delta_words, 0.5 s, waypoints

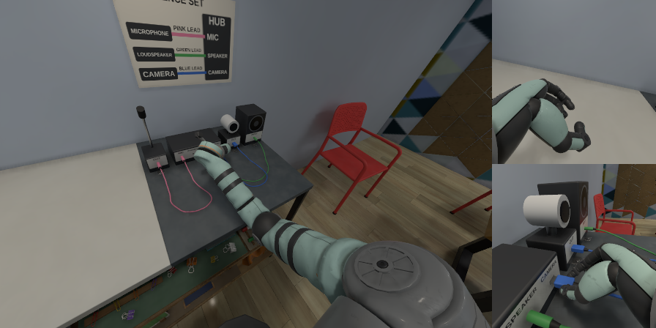R -72 447 583, -38 67 63, 85 0 52, 5, tips 12 28 104, 13 52 106, 5 38 54. L -507 321 32, 37 58 73, 89 1 -46, 13, tips 14 -21 90, 14 -58 92, 5 -37 62. Base. Head -34 32. Camera 492, 7 66 75, 99 -11 0

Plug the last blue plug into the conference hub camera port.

R left 7 up 1 away 4 tipnear 3 cw 6 tipleft 5 close 5t506533482i507468482m500500499 L right 0 open 1i500500500m500500499 B500500500 E501500
